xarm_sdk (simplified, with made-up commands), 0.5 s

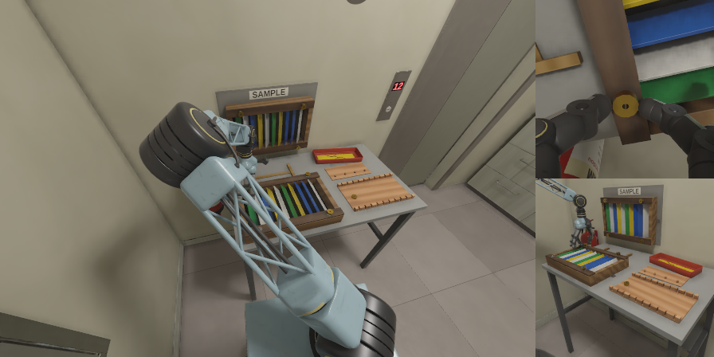R 718 187 88, 0 0 -100, -98 18 0, 26, tips 0 -26 175, 30 95 176, 0 24 177, -30 96 176. Base. Camera 21 191 796, 71 -10 -70, -15 -99 0
arm.set_servo_cartesian([717.8, 187.1, 88.1, -180.0, 0.1, -100.1])
arm.set_gripper_position(147)
arm.move_thumb(0.0, -25.5, 175.2)
arm.move_index(30.3, 95.4, 175.7)
arm.move_middle(0.0, 24.1, 177.4)
arm.move_ring(-30.3, 95.5, 176.1)
base.move(0.0, 0.0, 0.0)

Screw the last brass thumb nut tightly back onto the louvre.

arm.set_servo_cartesian([712.2, 159.2, 114.8, -179.9, 0.1, -94.3])
arm.set_gripper_position(217)
arm.move_thumb(0.0, -32.5, 175.5)
arm.move_index(30.3, 123.2, 158.0)
arm.move_middle(0.0, 29.6, 177.8)
arm.move_ring(-30.3, 123.6, 157.4)
base.move(-0.1, 0.0, 0.0)
